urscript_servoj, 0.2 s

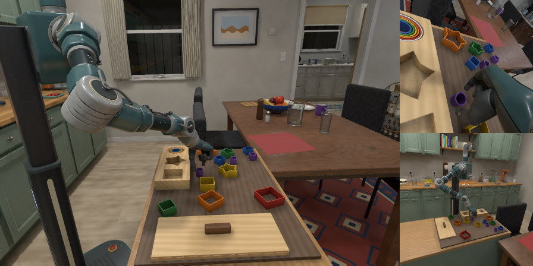R joints -37 57 5 108 42 -31 13, 358 -375 60, 0 0 -100, 99 11 0, 24, tips 15 19 124, 15 74 126, 6 43 74, -10 40 66, -21 39 60. Torso joints 845. Base. Camera -205 -971 492, 65 68 -34, 72 -70 -2
servoj([-0.6419, 1.0012, 0.0867, 1.8909, 0.7395, -0.5458, 0.2329])
rq_move(191)
set_thumb([0.015, 0.019, 0.124])
set_index([0.015, 0.074, 0.126])
set_middle([0.006, 0.043, 0.074])
set_ring([-0.010, 0.040, 0.066])
set_little([-0.021, 0.039, 0.060])
set_torso([0.845])
set_base([0.000, 0.000, 0.0000])

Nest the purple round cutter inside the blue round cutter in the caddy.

servoj([-0.6020, 0.9811, 0.0400, 1.8496, 0.7293, -0.5256, 0.2155])
rq_move(198)
set_thumb([0.015, 0.022, 0.124])
set_index([0.014, 0.071, 0.126])
set_base([0.000, 0.000, 0.0003])
